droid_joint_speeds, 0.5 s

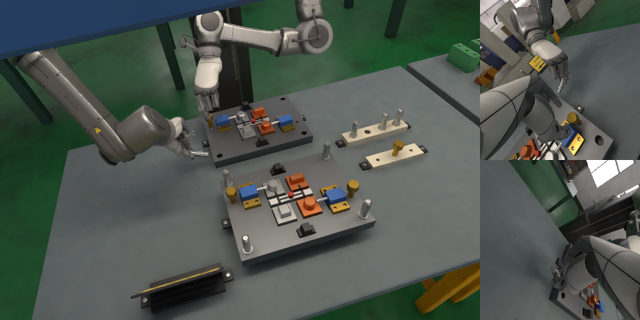R joints 75 50 -122 79 -37 63 6, 479 -216 71, 2 35 -94, -100 5 0, 3, tips 16 36 134, 17 61 135, 7 49 67, -11 47 60. L joints 27 8 -82 117 -8 -97 68, 364 -128 110, 0 1 -100, -92 39 1, 28, tips 14 -20 134, 17 -80 135, 7 -48 74, -11 -45 66. Torso joints 871. Base. Camera 1077 -161 643, -67 9 -74, 26 96 -11

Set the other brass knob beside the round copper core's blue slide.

[0.30, -0.35, -0.13, 0.01, -0.26, 0.13, 0.82, 1.00, 0.000, 0.000, 0.000, 0.000, 0.000, 0.000, 0.000, 0.000, 0.000, 0.000, 0.000, 0.000, -0.03, 0.41, 0.27, 0.21, 0.12, 0.10, 0.00, 0.72, 0.000, 0.000, 0.000, 0.000, 0.000, 0.000, -0.002, 0.000, 0.010, 0.001, 0.004, 0.005, -0.001, 0.000, 0.000, 0.000]
